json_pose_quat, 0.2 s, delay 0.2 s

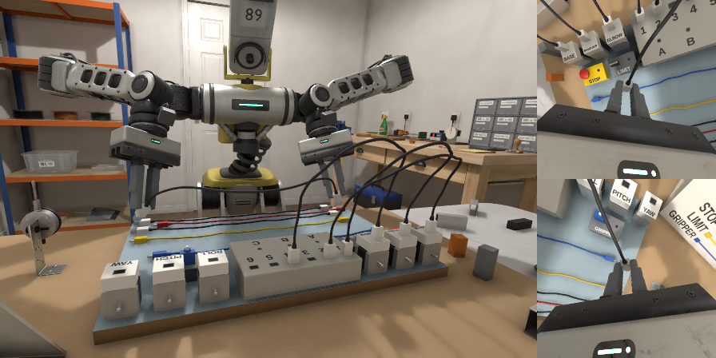R 495 -260 129, 40 -7 -91, 58 -75 31, 15. L 480 117 131, 44 10 -89, -41 -86 -30, 15. Base. Camera 1002 -168 285, -94 25 -22, 25 97 3
{"right": {"position": [0.495, -0.260, 0.129], "rotation": [0.103, 0.919, 0.335, 0.181], "gripper": 0.015}, "left": {"position": [0.480, 0.117, 0.131], "rotation": [0.106, -0.944, 0.239, -0.204], "gripper": 0.015}, "base": [0.000, 0.000, 0.000]}

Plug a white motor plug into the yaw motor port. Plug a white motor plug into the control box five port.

{"right": {"position": [0.523, -0.268, 0.138], "rotation": [0.063, 0.931, 0.237, 0.271], "gripper": 0.000}, "left": {"position": [0.513, 0.082, 0.139], "rotation": [0.071, -0.943, 0.128, -0.300], "gripper": 0.000}}
